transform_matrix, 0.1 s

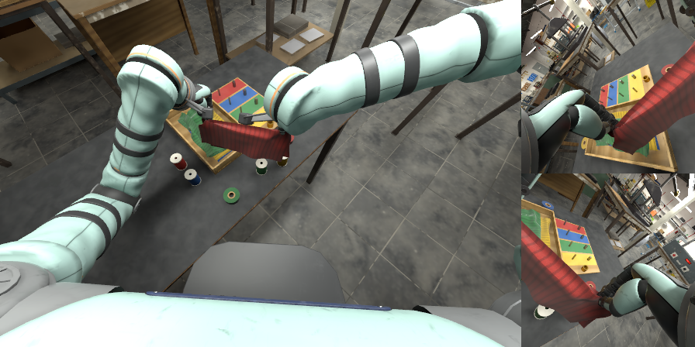R 452 -31 208, -1 2 -100, 99 -15 -1, 0, tips 11 33 103, 19 40 105, 5 44 104. L 483 162 208, -1 2 -100, -99 15 1, 0, tips 9 -39 102, 18 -37 104, 1 -45 104. Base. Camera 142 4 582, 44 3 -90, 5 -100 -1
right matrix: 0.155 0.988 -0.005 0.452 0.988 -0.155 0.024 -0.031 0.023 -0.009 -1.000 0.208; gripper: 0.000; thumb: 0.011 0.033 0.103; index: 0.019 0.040 0.105; middle: 0.005 0.044 0.104
left matrix: -0.150 -0.989 -0.008 0.483 -0.988 0.150 0.023 0.162 -0.022 0.011 -1.000 0.208; gripper: 0.000; thumb: 0.009 -0.039 0.102; index: 0.018 -0.037 0.104; middle: 0.001 -0.045 0.104
base: 0.000 0.000 0.000

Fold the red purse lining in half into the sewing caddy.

right matrix: 0.207 0.978 -0.014 0.455 0.977 -0.206 0.050 -0.010 0.046 -0.024 -0.999 0.208; thumb: 0.017 0.063 0.086; index: 0.013 0.015 0.090; middle: 0.004 0.036 0.099
left matrix: -0.202 -0.979 -0.017 0.498 -0.979 0.201 0.040 0.181 -0.036 0.024 -0.999 0.209; thumb: 0.017 -0.065 0.085; index: 0.014 -0.016 0.090; middle: 0.004 -0.035 0.099
